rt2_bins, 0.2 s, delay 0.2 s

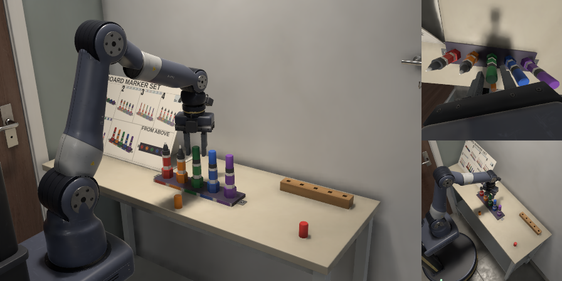R 498 -46 128, 0 0 -100, 39 -92 0, 38. Base. Camera -559 -887 693, 75 55 -37, 59 -81 -3

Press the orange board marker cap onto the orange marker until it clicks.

0 122 127 143 128 128 128 166 128 128 128
